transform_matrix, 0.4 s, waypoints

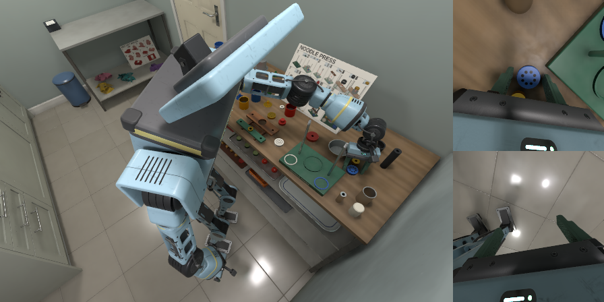R 118 -300 393, 0 0 -100, -2 -100 0, 110. L 642 156 879, -2 -25 -97, -99 12 -1, 60. Base. Camera 293 -447 1716, -21 56 -80, 96 25 -8
right matrix: 1.000 -0.016 0.003 0.118 -0.016 -1.000 0.001 -0.300 0.003 -0.001 -1.000 0.393; gripper: 0.110
left matrix: -0.113 -0.993 -0.021 0.642 -0.961 0.115 -0.251 0.156 0.252 -0.008 -0.968 0.879; gripper: 0.060
base: 0.000 0.000 0.000

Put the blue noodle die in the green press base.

right matrix: 1.000 -0.016 0.003 0.118 -0.016 -1.000 0.002 -0.300 0.003 -0.002 -1.000 0.393
left matrix: -0.113 -0.993 -0.021 0.642 -0.961 0.115 -0.251 0.156 0.251 -0.008 -0.968 0.879; gripper: 0.054
